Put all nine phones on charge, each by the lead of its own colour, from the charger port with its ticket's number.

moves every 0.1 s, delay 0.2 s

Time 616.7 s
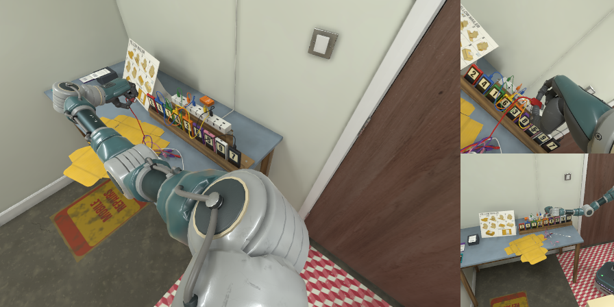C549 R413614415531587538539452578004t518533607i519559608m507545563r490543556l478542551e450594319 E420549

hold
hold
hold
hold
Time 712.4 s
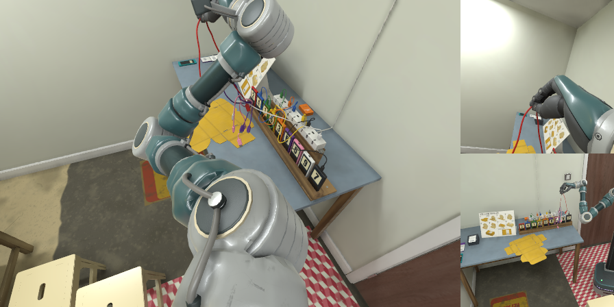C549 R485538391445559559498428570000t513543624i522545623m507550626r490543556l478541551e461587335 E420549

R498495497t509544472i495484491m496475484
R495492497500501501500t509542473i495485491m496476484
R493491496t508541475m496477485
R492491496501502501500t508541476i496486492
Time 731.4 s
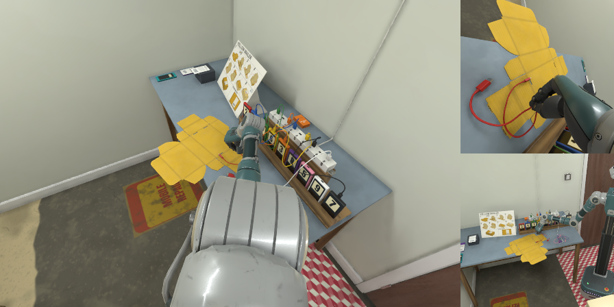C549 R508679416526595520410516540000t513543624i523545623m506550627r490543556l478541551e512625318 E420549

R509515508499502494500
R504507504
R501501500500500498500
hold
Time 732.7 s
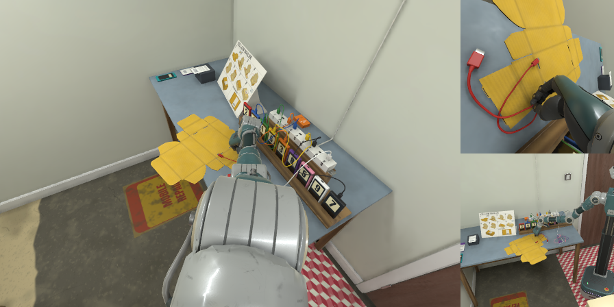C549 R515689422539591515414530542000t513545621i523549622m506556624r490541561l478540555e514617328 E420549

Rt501492500i500507500m499506500
Rt500501500i500501500l501500502
R498494497t499504500m500498500
R494486496i500498500m500498500l500500502
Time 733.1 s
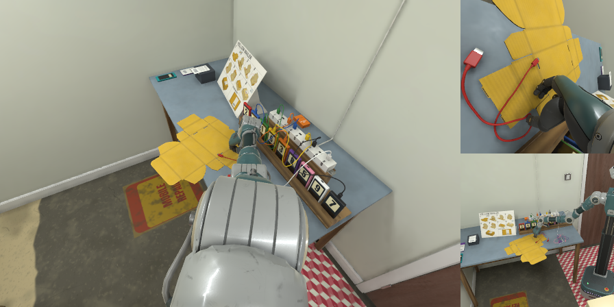C549 R515689422539591515414530542045t516516624i523577625m506576626r490540566l478539558e514617328 E420549

R489474493l500500501
R486465488
R485458484e492511487
R484455482e491509488
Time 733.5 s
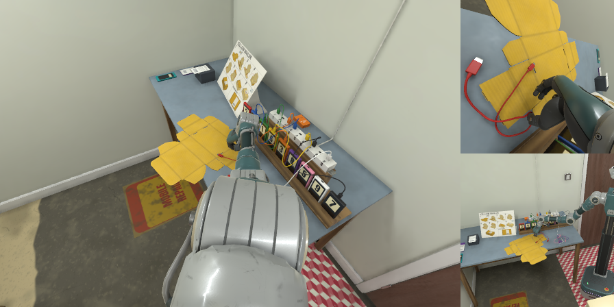C549 R511682420539591515414530542041t515519624i523575625m506574625r490540566l478539559e513620325 E420549

R484456482e492507491
R485460483e494504495
R488467485499500501500e495502498
R491473488e496500500
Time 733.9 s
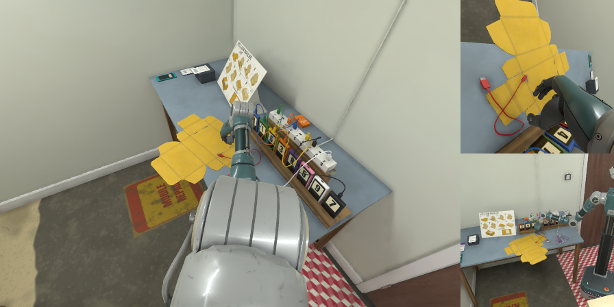C549 R505662413539591515414530542041t515519624i523575625m506574625r490540566l478539559e509625318 E420549

R494482491
R497491495
hold
hold
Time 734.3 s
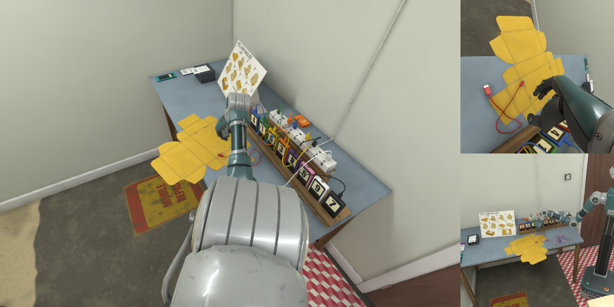C549 R502654409539591515414530542041t515519624i523575625m506574625r490540566l478539559e508626317 E420549

hold
hold
R500499499
R500498500
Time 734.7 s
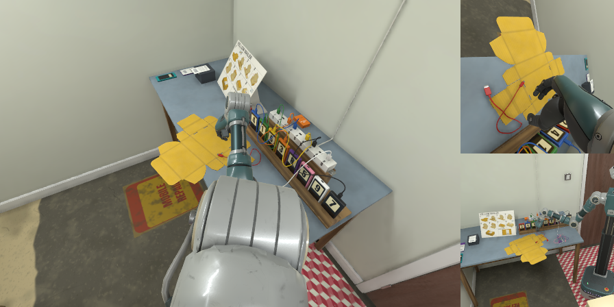C549 R502654409539591515414530542041t515519624i523575625m506574625r490540566l478539559e508626317 E420549

hold
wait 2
Ri500501501
Rt500493502i499509502m500490495
Rt500482501i496520501m499478479
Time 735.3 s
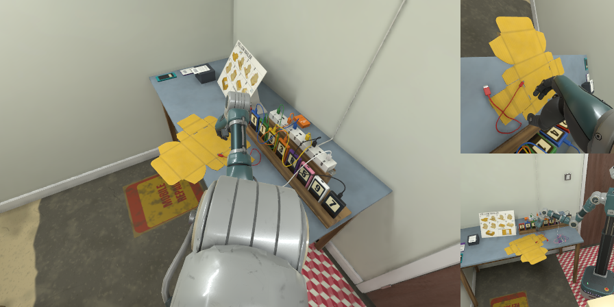C549 R502654409539591515414530542041t515519624i523575625m506574625r490540566l478539559e508626317 E420549

Rt500474499i495526498m500472461
Rt500477497i494521496m501482458
Ri495511497m501494474
Rm500499490
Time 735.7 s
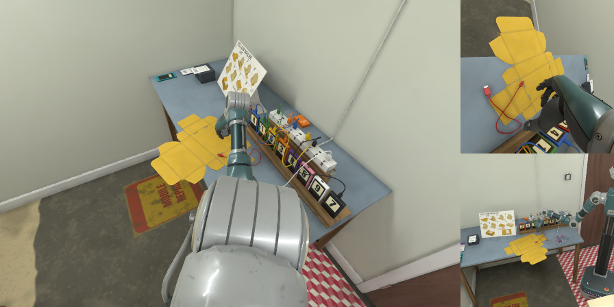C549 R502654409539591515414530542064t515494624i518602625m506545586r490540566l478539559e508626317 E420549

Rm500499496
hold
hold
hold
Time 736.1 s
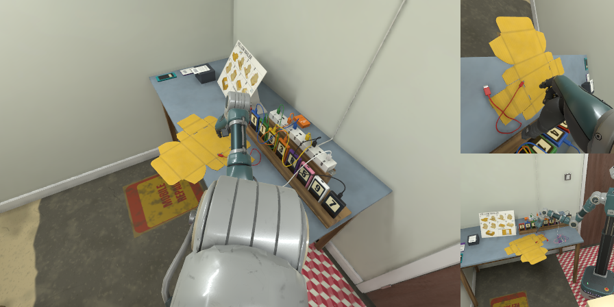C549 R502654409539591515414530542071t515488623i515606624m506543574r490540566l478539559e508626317 E420549

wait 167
R502503497501507502500t500510502i500496502
R506507496501515505500t500515502i500490502
R511514493500520510500t500516498i500489501
R516521490499523514500t500512493i500490500
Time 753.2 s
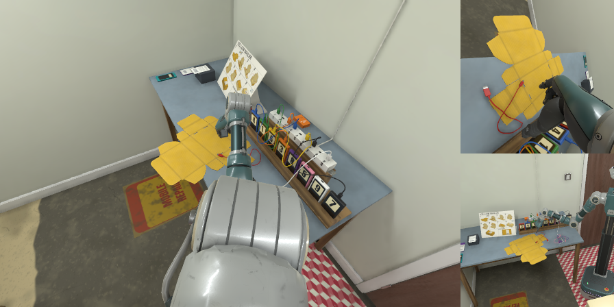C549 R503656409537592511418527550060t515496624i515600625m506543574r490540566l478539559e507627315 E420549

R522530486496523518500t501511486i500494498
R527535484494522521500t501509485i500492490
R527534485492519524500t501510489i501488482
R522531487491516526500t501512495i501490485e506496507
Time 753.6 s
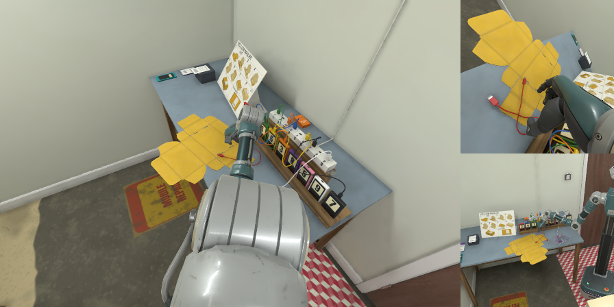C549 R510667404514599497433512574037t516513612i515587623m506543574r490540566l478539559e505630310 E420549

R514528490492512524500i501491492e507494511
R506528490494508520500t501511499i501490498
R500526492496505512500t501507500i501489500
R496523493498502505500i501495500
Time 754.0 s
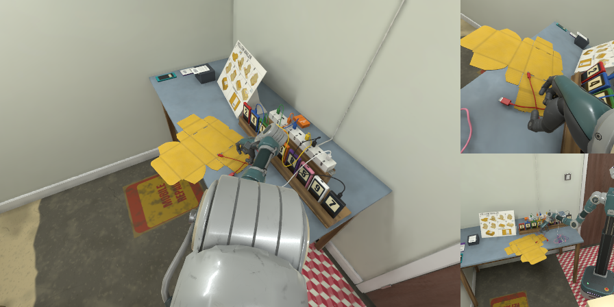C549 R515680399479597485446501584017t517526607i517572608m506543574r490540566l478539559e508628313 E420549

R496514495499501501500i501495500
Rt499495499i500497498
Rt500502497i502490496m500500498r500501498l500500498
Rt500501500i500498500m500501500r500501500l501500500
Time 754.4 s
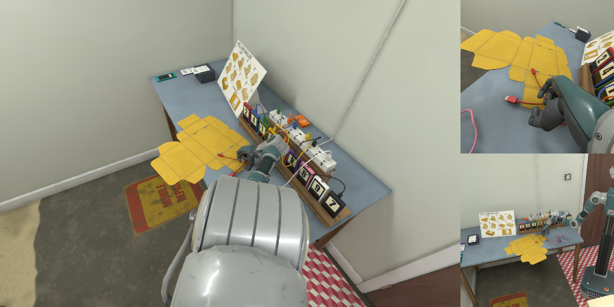C549 R514687397474595484448500585009t517529606i518565608m506543574r490540566l478539559e508629312 E420549

Rr500500501
R498500498t500504499i500497499m500501500r500499500l501500500
R492503494t500500501i500501500m500500501r500499500l500500501
R486506490501501500500t500499501i500502501
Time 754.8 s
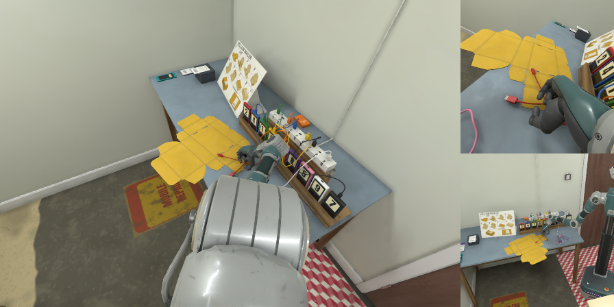C549 R514687397474595484448500585006t517531606i518561607m506544574r490540566l479539559e508629312 E420549

R482509487501502500500t500498501r500500501
R482512486
R488513491500501500500
R495513496
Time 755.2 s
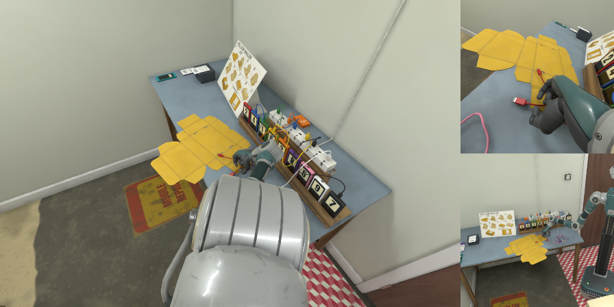C549 R508690393473595485449500586007t517531607i518563608m506544574r490540566l479539560e504631308 E420549

hold
R500503499
R500499499
Rt500505500i500495500
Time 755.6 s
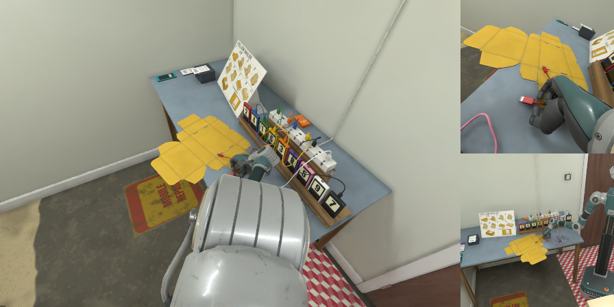C549 R506694392473595485450500586007t517531606i518563608m506544574r490540566l479539560e503632306 E420549

hold
Ri500495500
Ri501495500
Rt500501500i501495500
Rt500501500i501495500
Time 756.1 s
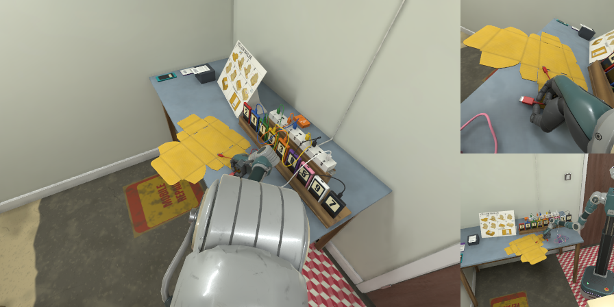C549 R506694392473595485450500586000t517536606i518558608m506544574r490540566l479539560e503632306 E420549

Rt500502500i500495500
Rt500503500
Rt500504500i500500499
Rt501503498i501497497r500500499
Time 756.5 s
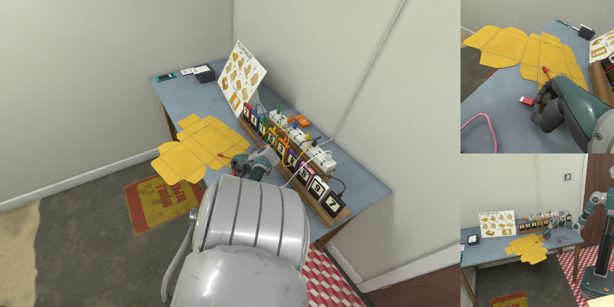C549 R506694392473595485450500586000t517537607i519553608m506544574r490540566l479539560e503632306 E420549

Rt501504497i501494496m500500498r500501498l500500498
Rt501504497m500500497r500500497
Rt501505497i501493497m500500497r500500497l500500497
R500493499t501506496m500500497r500500497
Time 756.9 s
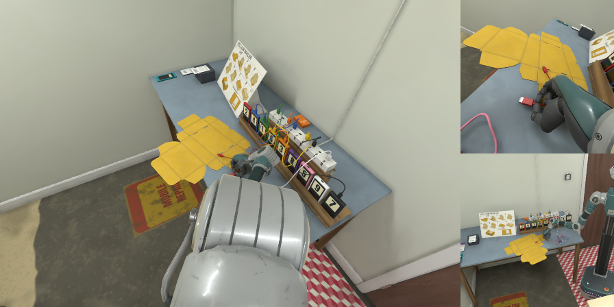C549 R506694392473595485450500586000t517537607i519552608m506544573r490540565l479539559e503632306 E420549

R500482499t501507496i502493496m500500497r500500497l501501498e495498503
R501469501t501508496i502492495m500500497r500500497l501501498
R504458502m500500497r500500497l501501498
R507449506502500497500t501508496i500493495m500500497l500500498
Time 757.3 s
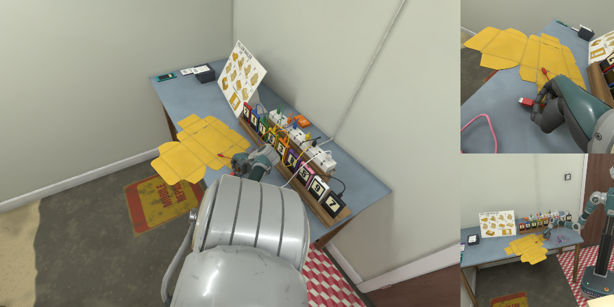C549 R506690392473595485450500587000t518537607i521552609m506544569r490540561l479540556e501632306 E420549

R511444509505500492500t501508496i500492495m500500497r500501498l500500498e498497507
R515443514507500487500t502509495m500500497l500500498e501496511
R520446519508500485500t502510495m500501498l500501498e508494515
R526452524509500483500i502492494r499501499l500501499e515492518
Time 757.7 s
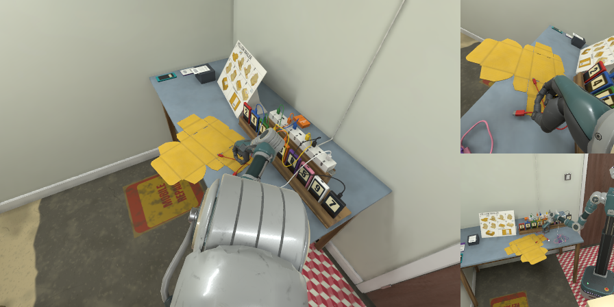C549 R509672395479597488450499587000t517539606i520549607m506544566r490540559l479540554e500631307 E420549

R532459529510500482500t502511494i502491494
R535464531511500481500t502510495i502493495m500500499r500501499l500501499
R535468531511500480500t501504498i501497498m500501497r500501498l500501498
R535470531512501479500t501501499i501500499m500500499l500500499
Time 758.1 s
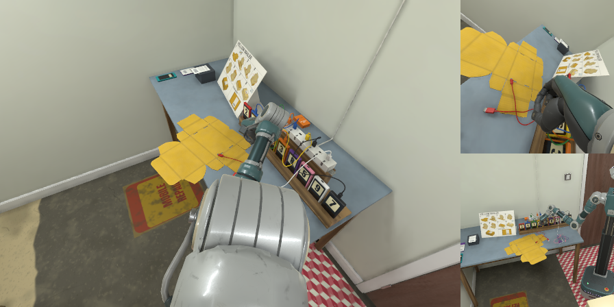C549 R520652405502600502450500587000t517539606i520549607m507545564r490542557l478541552e505628313 E420549

R535472532512501478500m500499502r500500501l501499501
R536475533512501478500i500500499m500499504r500500503l501499503
R537478533512501478500m500499504r500499503
R536480533512501479500r500499502l500499502e516487513
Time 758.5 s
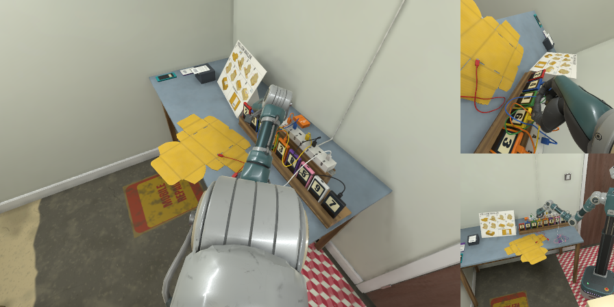C549 R538637422535592519451500587000t517539606i520551607m507544564r490542557l478541551e516623320 E420549

R535480531511501480500m500500502e514486515
R532484528509502484500r500500501l500500501
R529489525506502488500
R523499519504502493500
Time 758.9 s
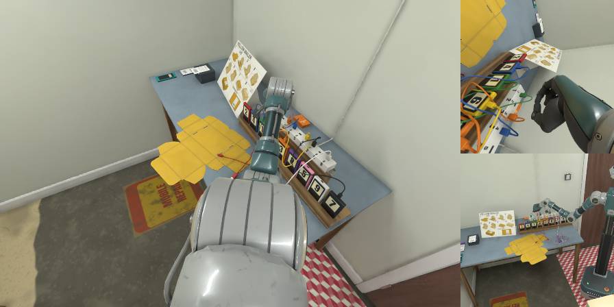C549 R552629435557576531452500588000t517539605i520551607m507544567r490541559l478540554e521619324 E420549

R516511511
R509515504
hold
hold
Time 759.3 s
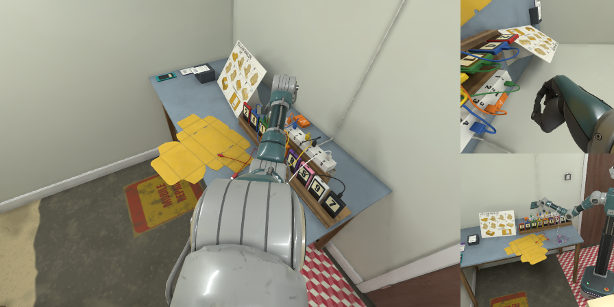C549 R562628444566567534454500589000t517539605i520551607m507544568r490541560l478541554e525614329 E420549

hold
hold
R499500499
R498501498
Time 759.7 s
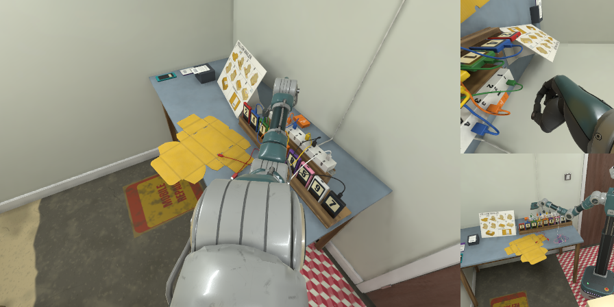C549 R563630444566567534454500589000t517539605i520551607m507544568r490541560l478541554e525614329 E420549

R493505492500496501500t500499500i499502500m500500502r500500502l501500501
R487511484498492503500t500494501i499508501m500499505l501498503
R480514476496489507500t500491502i498511501m500500506l500499504
R475513471493489511500t500493501i498510501m500499504r500500502l500499504
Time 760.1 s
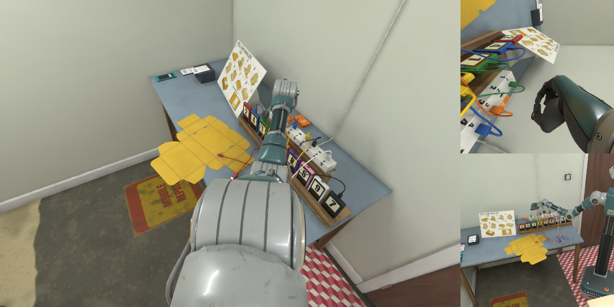C549 R560633441563569537450500586000t517538606i519554607m507544570r490541562l479540556e526617325 E420549

R470510466489489516500i499505500m500500502l500500502
R467507463486490520500r500500502e496505495
R466509463483492521500r500500502
R466515465482494521500
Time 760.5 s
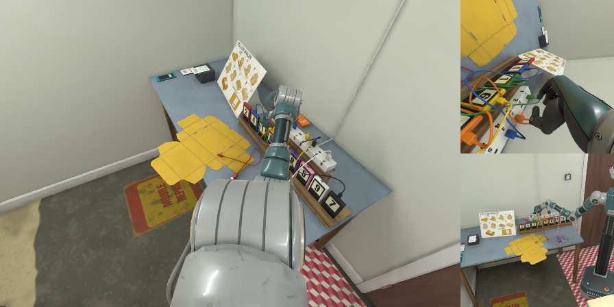C549 R548638428541584534437500577007t517531607i518563608m507543574r490541564l479539559e526622319 E420549

R468524467482495520500r500499501
R470530468482496520500r500499501
R471536469483497518500
R473540471484498517500
